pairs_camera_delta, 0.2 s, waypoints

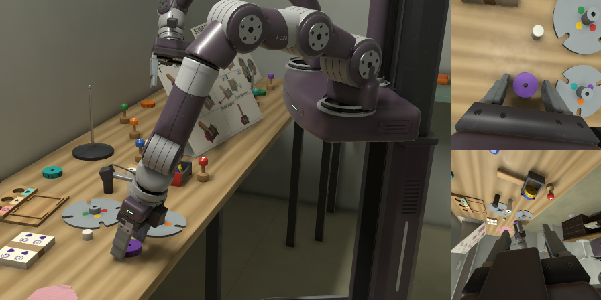R -143 -163 1547, -1 95 -31, 95 10 28, 68. L -194 187 1226, -35 80 48, 41 -33 85, 67. Base. Camera 643, 2 -93 -36

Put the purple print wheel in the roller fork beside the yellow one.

R: position x=+52 y=+61 z=-33 rotation rx=-4.9 ry=+10.7 rz=-9.9 | L: position x=-1 y=+1 z=+0 rotation rx=-0.3 ry=-0.1 rz=+0.2 grip=-28 | base forward=+0 left=+0 turn_left=+0.0
